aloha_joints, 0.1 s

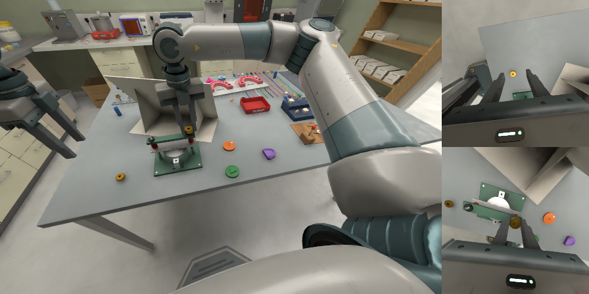R joints 105 22 -91 104 -76 91 -102, 553 -41 152, 0 0 -100, 6 -100 0, 31. L joints 116 52 -103 109 108 -92 -39, 551 298 179, 0 0 -100, 100 -8 0, 60. Torso joints 638. Camera 131 -24 502, 64 -21 -74, -31 -95 0
[2.031, 0.908, -1.794, 1.910, 1.879, -1.614, -0.678, 0.47, 1.826, 0.385, -1.584, 1.807, -1.329, 1.594, -1.778, 0.24, 0.638]

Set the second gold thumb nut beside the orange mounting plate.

[2.031, 0.908, -1.794, 1.910, 1.880, -1.615, -0.678, 0.47, 1.787, 0.383, -1.525, 1.805, -1.351, 1.643, -2.457, 0.18, 0.638]
